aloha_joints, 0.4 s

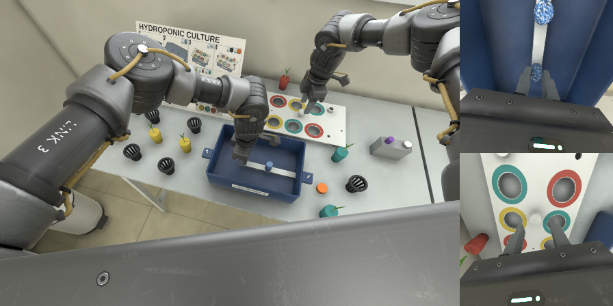R joints 91 29 -125 64 -59 15 44, 618 -362 938, 0 0 -100, -100 10 0, 48. L joints 85 -19 -119 74 -62 4 -115, 439 -98 901, -1 -1 -100, -87 50 0, 22. Torso joints 853. Base. Camera 113 -8 1532, 49 -6 -87, -12 -99 0
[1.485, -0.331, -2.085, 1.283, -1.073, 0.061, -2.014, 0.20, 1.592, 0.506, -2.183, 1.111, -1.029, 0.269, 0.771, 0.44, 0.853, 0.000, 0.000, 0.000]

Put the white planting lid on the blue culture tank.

[1.492, -0.329, -2.081, 1.289, -1.078, 0.063, -2.011, 0.00, 1.592, 0.504, -2.184, 1.108, -1.030, 0.271, 0.770, 0.44, 0.852, 0.000, 0.000, 0.000]
